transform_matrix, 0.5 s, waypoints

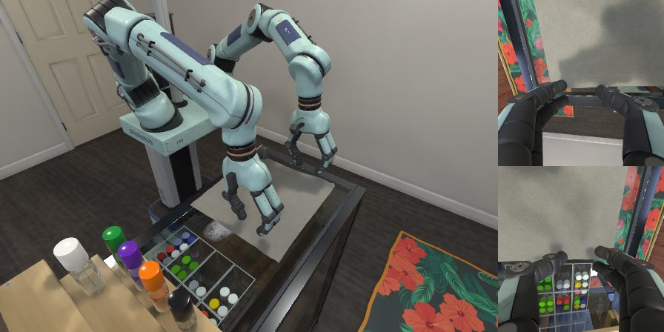R 722 -378 1011, 16 0 -99, 99 0 16, 47, tips 0 -36 177, 15 33 178, -15 33 178. L 723 -98 1011, 15 0 -99, -99 0 -15, 48, tips 0 37 177, 15 -34 178, -15 -34 178. Camera 973 -700 1487, -50 61 -61, 78 63 -1
right matrix: -0.001 0.988 0.156 0.722 1.000 0.002 -0.002 -0.378 -0.002 0.156 -0.988 1.011; gripper: 0.047; thumb: 0.000 -0.036 0.177; index: 0.015 0.033 0.178; middle: -0.015 0.033 0.178
left matrix: -0.002 -0.988 0.155 0.723 -1.000 0.002 -0.003 -0.098 0.002 -0.155 -0.988 1.011; gripper: 0.048; thumb: 0.000 0.037 0.177; index: 0.015 -0.034 0.178; middle: -0.015 -0.034 0.178

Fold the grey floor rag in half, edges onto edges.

right matrix: -0.001 1.000 0.020 0.683 1.000 0.001 0.003 -0.373 0.003 0.020 -1.000 1.009; gripper: 0.044; thumb: 0.000 -0.034 0.177
left matrix: -0.002 -1.000 0.025 0.683 -1.000 0.002 -0.002 -0.105 0.002 -0.025 -1.000 1.011; gripper: 0.045; thumb: 0.000 0.034 0.177; index: 0.015 -0.032 0.178; middle: -0.015 -0.032 0.178
